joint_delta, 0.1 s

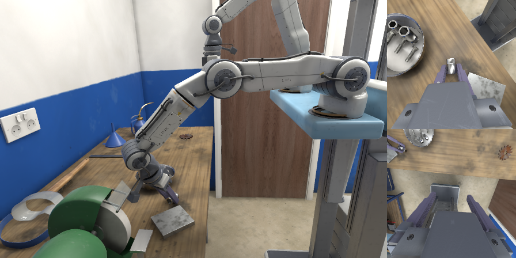R joints -16 12 114 0 54 15, 627 -89 1220, 0 0 -100, 0 -100 0, 80. L joints 14 81 55 24 68 -145, 766 216 917, -23 -44 -87, -89 46 0, 26. Torso joints 893. Camera 602 857 1379, 11 -94 -32, -99 -10 -5

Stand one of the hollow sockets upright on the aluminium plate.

L498476525498494502474
